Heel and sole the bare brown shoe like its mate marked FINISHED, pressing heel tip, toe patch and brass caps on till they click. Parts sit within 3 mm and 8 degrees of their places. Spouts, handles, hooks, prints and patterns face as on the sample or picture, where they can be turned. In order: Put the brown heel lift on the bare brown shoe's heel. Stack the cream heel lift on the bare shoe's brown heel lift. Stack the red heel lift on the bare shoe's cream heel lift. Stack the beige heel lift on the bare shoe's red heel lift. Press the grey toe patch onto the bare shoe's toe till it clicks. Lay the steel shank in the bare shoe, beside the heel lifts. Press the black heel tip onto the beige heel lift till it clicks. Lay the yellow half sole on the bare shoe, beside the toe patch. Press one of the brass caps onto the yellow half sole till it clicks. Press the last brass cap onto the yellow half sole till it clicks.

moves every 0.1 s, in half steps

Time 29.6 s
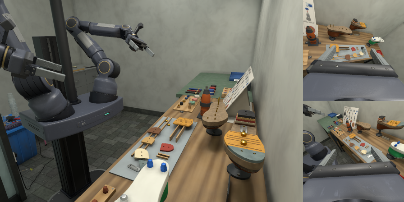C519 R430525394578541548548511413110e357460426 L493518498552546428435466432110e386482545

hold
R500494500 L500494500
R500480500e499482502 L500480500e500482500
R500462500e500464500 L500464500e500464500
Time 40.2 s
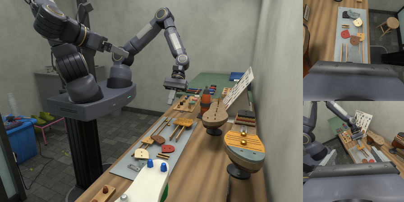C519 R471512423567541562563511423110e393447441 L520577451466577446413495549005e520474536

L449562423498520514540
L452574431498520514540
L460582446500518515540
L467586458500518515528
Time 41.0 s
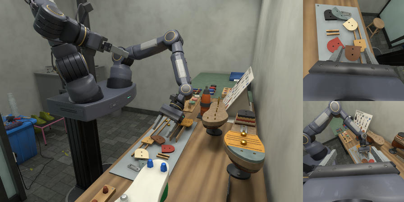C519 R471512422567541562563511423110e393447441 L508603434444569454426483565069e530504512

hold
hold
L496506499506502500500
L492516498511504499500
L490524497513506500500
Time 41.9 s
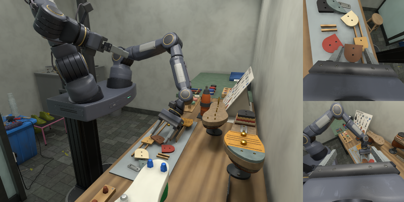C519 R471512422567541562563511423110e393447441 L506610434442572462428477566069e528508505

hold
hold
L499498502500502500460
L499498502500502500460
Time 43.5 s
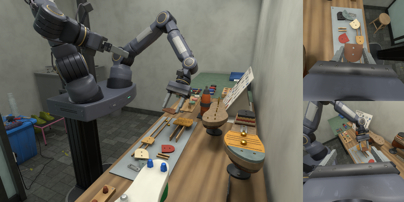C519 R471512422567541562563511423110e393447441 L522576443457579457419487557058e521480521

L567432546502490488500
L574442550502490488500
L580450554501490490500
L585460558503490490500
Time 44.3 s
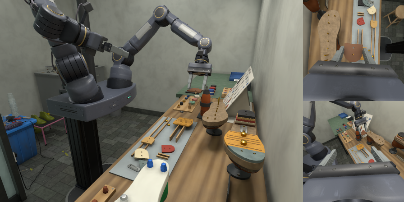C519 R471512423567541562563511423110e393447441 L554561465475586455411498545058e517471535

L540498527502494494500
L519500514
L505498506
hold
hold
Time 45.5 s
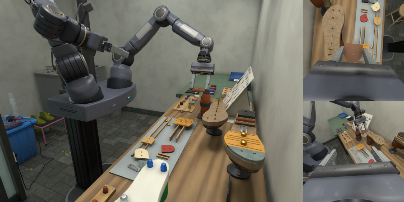C519 R471512423567541562563511423110e393447441 L559561468478587455410500543058e518471536

L519500493
L542504486
L563508478
L575510475498500499500
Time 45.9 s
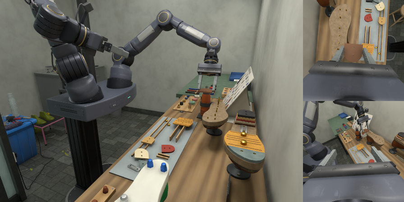C519 R471512422567541562563511423110e393447441 L569562464478587455410499543058e522477532

L575510475
L563510480
L542510486
L521512492
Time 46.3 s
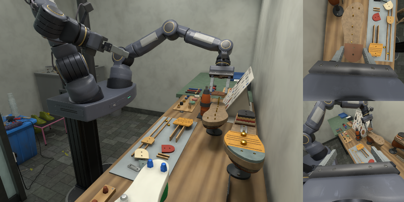C519 R471512422567541562563511423110e393447441 L581565461478586455410500543058e529490525

L508514496
L502516501
L499520502
L497524501
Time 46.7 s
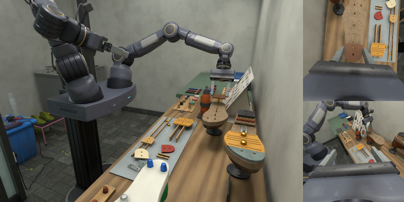C519 R471512423567541562563511423110e393447441 L582569460479586455410500543058e530493524

L497528501
L497532501
L497534501
L497530501
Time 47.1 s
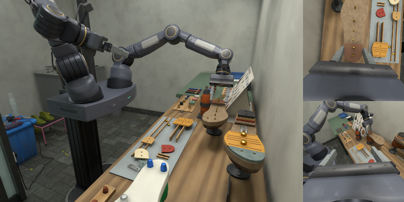C519 R471512423567541562563511423110e393447441 L582576460478586455410500543058e531496524

L499516502
L499504502
hold
hold
L497502501500500500513
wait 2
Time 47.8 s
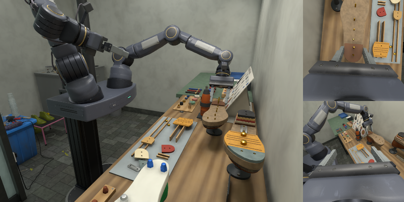C519 R471512423567541562563511423110e393447441 L582577460478586454410500543058e531497524

hold
hold
hold
L494486498500498500500
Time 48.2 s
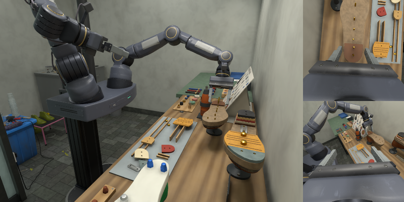C519 R471512423567541562563511423110e393447441 L582578460478586455410500543071e532497524

L485468493500496500500
L464456480500494500500
L437456466501490503500
L416462453501488504500
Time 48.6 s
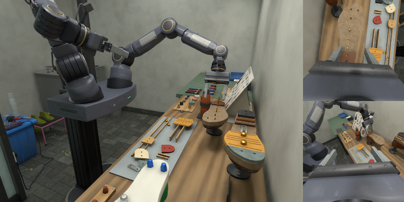C519 R471512423567541562563511423110e393447441 L575570456480586454408499538071e527488524

L409474451500488506500
L405484449500486506500
L403490447501486504500e466456489
L405494447499486504500e467464485
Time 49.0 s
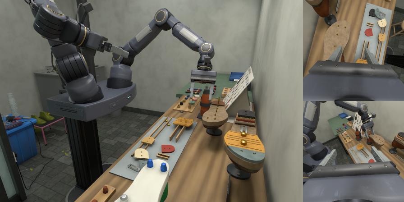C519 R471512422567541562563511424110e393447441 L553566443482586452404495528071e519477522

L403496447498488506500e465470479
L405502449500488506500e465476472
L405506447501486504500e466480468
L407514448499486504500
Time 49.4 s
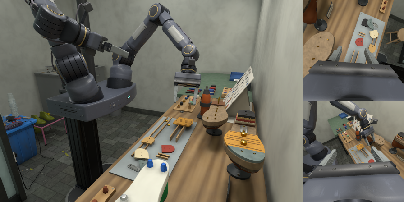C519 R471512422567541562563511423110e393447441 L533567432484585450402492518071e511471516

L407522450499486504500
L409532451498488506500
L410540451498488506500
L416550453499486504500
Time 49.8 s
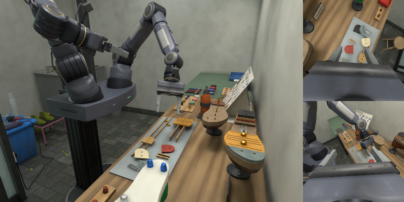C519 R471512422567541562563511423110e393447441 L514575421485584448401488509071e506471507

L421558457499486504500
L426566460498486506500
L430574463498486506500
L437576468499486504500
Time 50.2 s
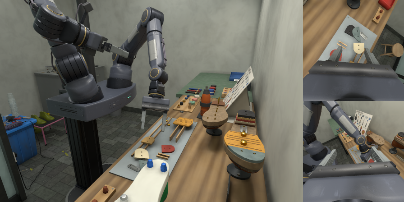C519 R471512422567541562563511423110e393447441 L501588413487583446401485500071e502478494

L444576470497488503500
L457566478497490503500
L469554486499492504500
L484530491
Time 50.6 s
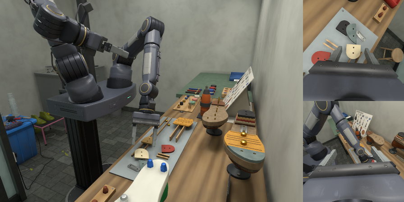C519 R471512422567541562563511423110e393447441 L491602407490583445402482492071e503490485

L494512498498498499500
L497500501
hold
hold
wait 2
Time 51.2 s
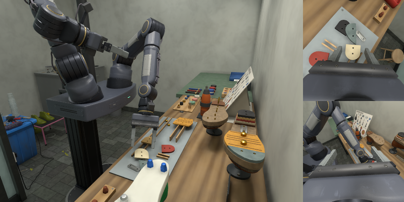C519 R471512422567541562563511423110e393447441 L490604407490582444402483492071e503491484

L501498504
hold
L501498503
hold
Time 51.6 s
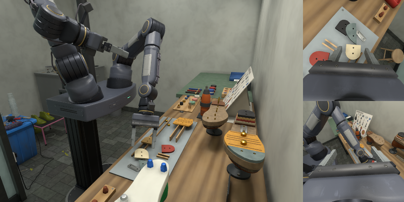C519 R471512422567541562563511423110e393447441 L491604407490582444402483492071e503491484

hold
L497508495
L495520488
L495524488
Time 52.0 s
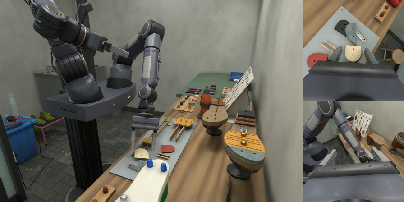C519 R471512422567541562563511423110e393447441 L490607405490582444402483492071e503493483

L496522492
L494520498
L496518501
L497510503
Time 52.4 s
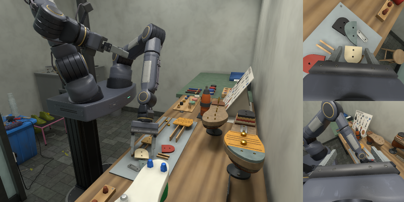C519 R471512422567541562563511423110e393447441 L489611404490582444402483492071e503498481

hold
L499498502
hold
L499498502502502501460
L499498502502502501460
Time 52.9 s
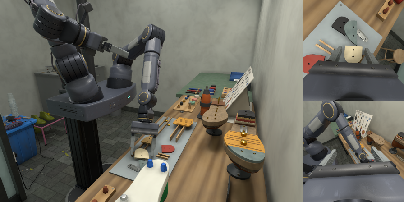C519 R471512422567541562563511423110e393447441 L489611404490583445402482492071e503498481

L499498502500500500460
L499498502498498499460
L499498502500500500490
L499498504500500500490
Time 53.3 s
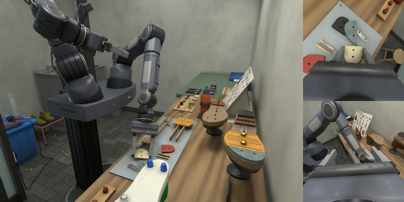C519 R471512422567541562563511423110e393447441 L489611404490583445402483492056e503498481

L501496504500500500490
L508476509498502499500
L514452515498504499500
L525428527499508497500
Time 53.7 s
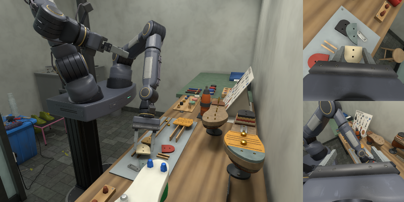C519 R471512422567541562563511423110e393447441 L492605406489582444402483494056e504494483

L537414537497514495500
L545408545497516495500
L551412552497514495500
L556418555497514495500e521446580
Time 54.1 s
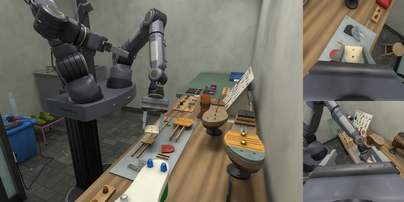C519 R471512422567540562563511423110e393447441 L501586416487582444401487505056e506479496

L563424559497514495500e526456586
L566434564497516497500e524466585
L568442565497516497500e521474580
L573446569497514497500
